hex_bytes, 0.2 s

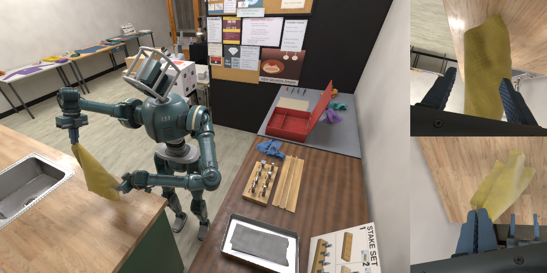R -625 516 691, -17 93 -33, 43 37 82, 2. L -471 768 649, -73 56 39, -47 0 -88, 60. Base. Camera 1005, -4 61 79, 100 7 0

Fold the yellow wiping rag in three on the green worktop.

800800800800800800FFF800800800800800800745800800800
